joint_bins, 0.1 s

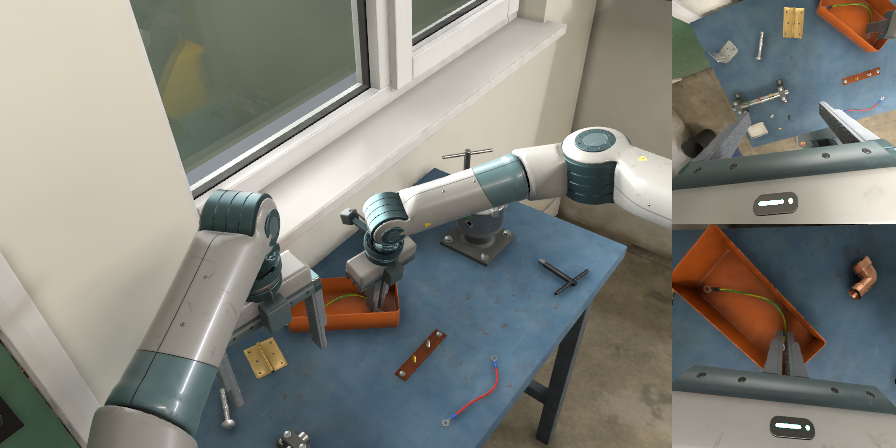R joints 85 8 -98 69 -102 75 -115, 741 10 20, 20 0 -98, -3 -100 0, 6. L joints 106 50 -93 103 102 -97 53, 590 303 244, 0 0 -100, 0 -100 0, 128. Torso joints 659. Camera 129 487 903, 63 -42 -65, -62 -78 -9

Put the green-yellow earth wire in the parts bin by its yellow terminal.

128 128 128 128 128 128 128 41 128 128 128 128 128 128 128 255 128
